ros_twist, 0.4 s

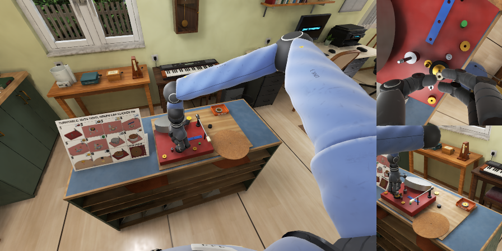R 663 -20 958, 0 0 -100, -82 -57 0, 5, tips 0 -16 158, 15 14 161, -15 8 159. Base. Head -7 46. Camera 138 -14 1669, 69 -8 -72, -12 -99 0

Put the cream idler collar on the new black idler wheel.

twist: {linear: {x: 0.000, y: 0.001, z: -0.026}, angular: {x: 0.00, y: 0.00, z: 0.00}}
gripper: {position: 0.000}
thumb: {thumb_x: 0.000, thumb_y: 0.000, thumb_z: 0.000}
index: {index_x: 0.000, index_y: 0.000, index_z: 0.000}
middle: {middle_x: 0.000, middle_y: 0.000, middle_z: 0.000}
cmd_vel: {linear: {x: 0.000, y: 0.000}, angular: {z: 0.000}}
head: {pan: 0.00, tilt: 0.00}
